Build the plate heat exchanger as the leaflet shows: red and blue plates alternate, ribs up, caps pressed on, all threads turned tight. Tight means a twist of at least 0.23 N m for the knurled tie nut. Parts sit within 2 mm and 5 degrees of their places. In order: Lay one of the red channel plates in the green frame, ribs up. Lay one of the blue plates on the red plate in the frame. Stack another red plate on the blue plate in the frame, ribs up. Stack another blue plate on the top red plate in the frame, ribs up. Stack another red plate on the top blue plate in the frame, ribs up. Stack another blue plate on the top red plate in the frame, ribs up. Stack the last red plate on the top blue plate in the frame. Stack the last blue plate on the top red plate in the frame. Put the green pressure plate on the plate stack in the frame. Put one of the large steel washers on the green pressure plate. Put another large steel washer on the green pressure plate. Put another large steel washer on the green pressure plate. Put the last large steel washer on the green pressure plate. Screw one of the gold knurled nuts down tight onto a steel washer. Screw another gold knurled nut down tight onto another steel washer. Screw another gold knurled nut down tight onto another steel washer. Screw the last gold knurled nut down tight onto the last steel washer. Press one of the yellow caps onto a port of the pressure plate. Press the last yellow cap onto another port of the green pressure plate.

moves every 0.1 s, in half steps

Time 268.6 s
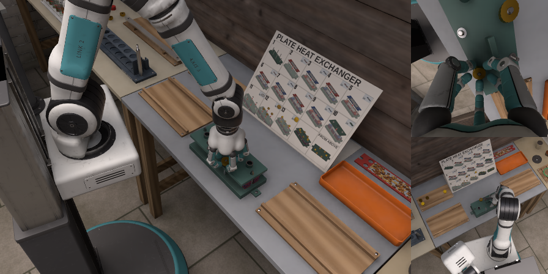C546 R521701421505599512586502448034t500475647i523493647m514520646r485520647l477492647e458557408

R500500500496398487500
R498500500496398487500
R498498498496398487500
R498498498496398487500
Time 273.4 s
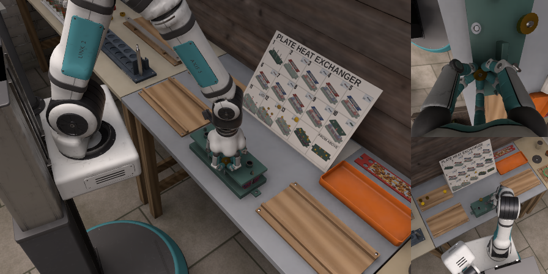C546 R520703420504599511590501457021t500482646i519494647m512516646r491515645l484494644e459557408

R502498502508604512500
R502498502508604512500
R502498502506604511500
R502498502506602513500t501515492i478510485m489481487r508485491
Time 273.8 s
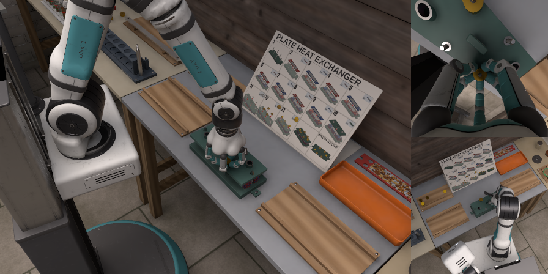C546 R520703420504599512532510406021t500481647i518494647m512515646r491514645l484494645e459557408

R502498500506602511500t501516491
R502498500506604511500
R502498500506604511500
R502500500506604511500
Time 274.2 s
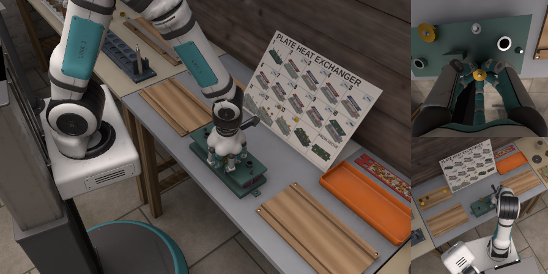C546 R520703421504599512455512411021t500481647i518494647m511515645r490514645l483494645e460558408

R502500500506604511500
R502498500506604511500
R502500498504602511500
R502500498504600513500t501515492i480509487m491483489r508487492l513506493
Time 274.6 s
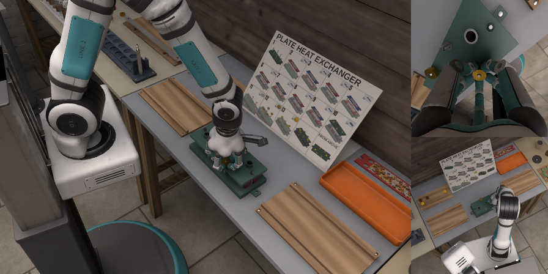C546 R520703421504599512405508470021t500481647i518494646m510515645r489514645l483494646e460558408

R502496500505564507500t500507497i491504495m496492496r504494497l506503497
R500492498502512500500t500499500i500500501m501500500r501500500l501500500
R500492498499458494500i501500500r500500499l500499500
R500492500496418489500t500499500i501499500m501500500r500500499l500500499
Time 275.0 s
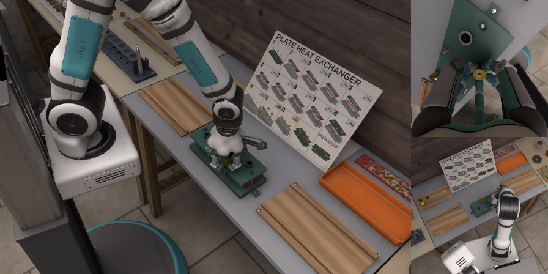C546 R520702421504599513406508466025t500480647i520494647m512518646r488516646l481492647e459557408

R500494498496402487500t500499500r500500499l499500499
R500498498496398487500t500498500i501499499m501500499r500501499l498500499
R498500498496396487500t500496500i503498499m502502499r500503499l496500499
R500498498496396487500i503499500l497500500
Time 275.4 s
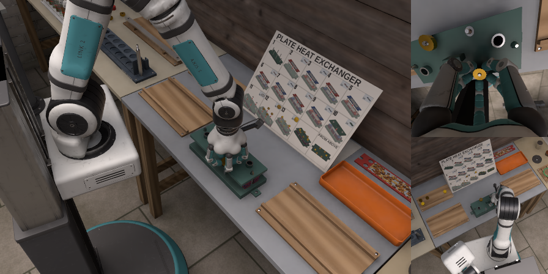C546 R521702421504599512459513410029t500477647i521493646m513518645r487518645l479492646e459557408

R500498500496398487500l499500500
R498500500496398487500m501501501r499501501l499500501
R498500498496396487500m500500501
R498498498496396487500
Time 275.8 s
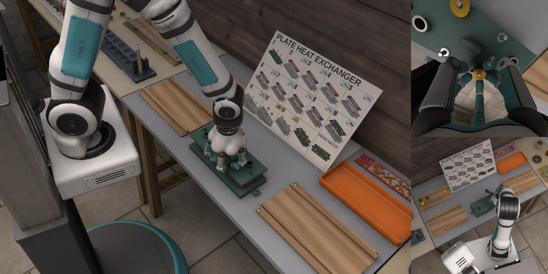C546 R521702421504599512536510407032t500476647i523492647m514520646r486519646l478492646e459557408

R498498498496398487500t500500499
R498500500496398487500
R498500500496396487500r499500500l499500500
R500498498496396487500
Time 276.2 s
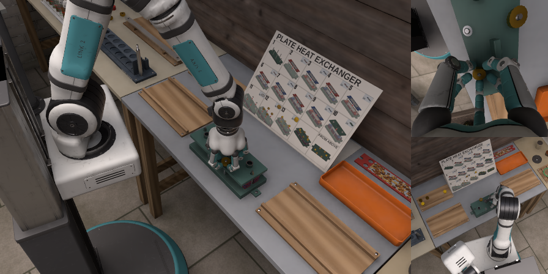C546 R520702421504599513592501461032t500476646i523492647m514519646r486519646l477492646e459557408

R500498498496398485500i501500500
R498498498496398485500
R498500500494396487500
R498500500494396487500
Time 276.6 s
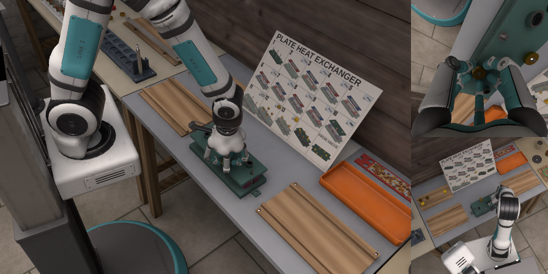C546 R521702421505599512592491537032t500476646i523492647m514519646r486519646l477492647e458557408

R500498500496398487500
R500498498496398487500
R498500498496398487500
R498500498494398487500
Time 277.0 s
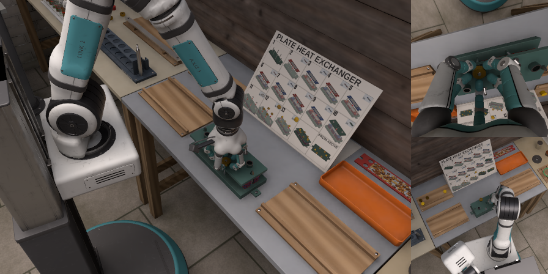C546 R521702421504599513538486591032t500476646i523492647m514519646r486519646l477492647e459557408

R498498498494396487500
R498498500496396487500
R500498500496398487500
R500498498496398487500
